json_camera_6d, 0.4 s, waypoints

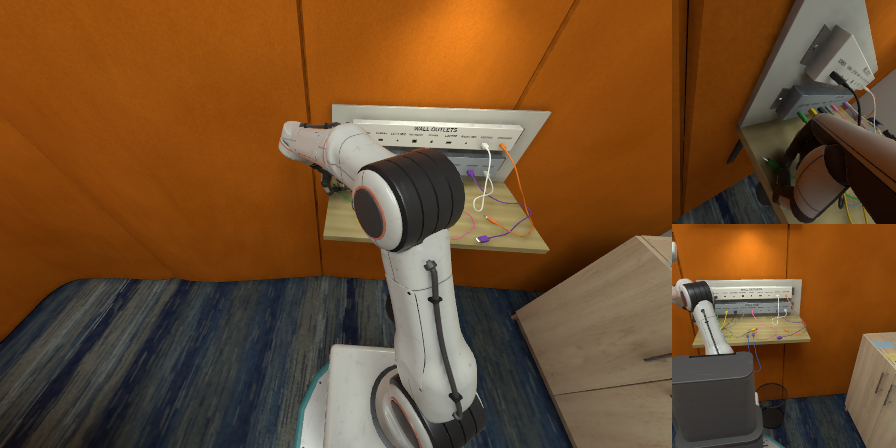R 13 -119 832, 2 63 78, 89 -37 28, 0, tips 24 55 154, 26 76 156, 10 62 96, -14 58 86, -31 57 78. Base. Camera 1418, 0 -67 -74
{"arm": {"position": [0.013, -0.119, 0.832], "rotation": [-0.462, -0.687, 0.560, 0.886, -0.370, 0.278], "gripper": 0.000, "thumb": [0.024, 0.055, 0.154], "index": [0.026, 0.076, 0.156], "middle": [0.010, 0.062, 0.096], "ring": [-0.014, 0.058, 0.086], "little": [-0.031, 0.057, 0.078]}, "base": [0.000, 0.000, 0.000]}

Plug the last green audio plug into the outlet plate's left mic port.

{"arm": {"position": [0.008, -0.135, 0.804], "rotation": [-0.300, -0.766, 0.568, 0.954, -0.245, 0.174], "gripper": 0.000, "thumb": [0.025, 0.058, 0.153], "index": [0.027, 0.072, 0.155], "middle": [0.010, 0.062, 0.093], "ring": [-0.014, 0.060, 0.083], "little": [-0.030, 0.058, 0.075]}, "base": [0.000, 0.000, 0.000]}
